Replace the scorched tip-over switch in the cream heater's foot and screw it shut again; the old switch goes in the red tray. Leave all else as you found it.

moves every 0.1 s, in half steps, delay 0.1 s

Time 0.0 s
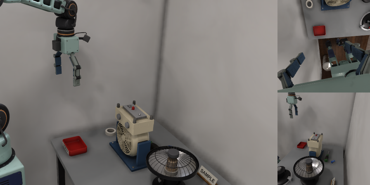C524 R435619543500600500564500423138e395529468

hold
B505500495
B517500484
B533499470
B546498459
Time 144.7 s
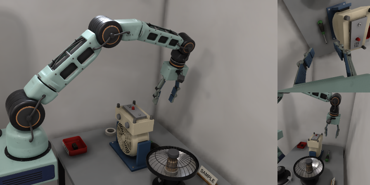C524 R536642565483597520412494453075e475559506

R502454502
R502480500
hold
R500502500
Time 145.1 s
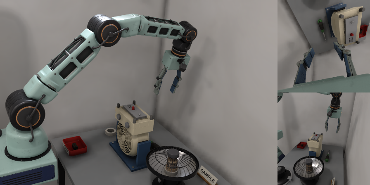C524 R537633565483596520412494453075e474559506

hold
hold
hold
hold
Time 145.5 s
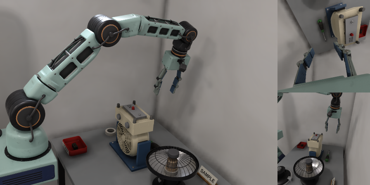C524 R537633565482596520412494453075e474559506

hold
hold
hold
hold
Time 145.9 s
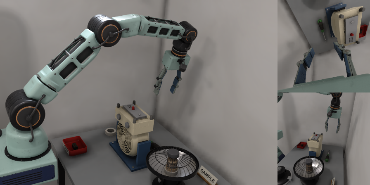C524 R537633565482596520412494453075e474559506

done
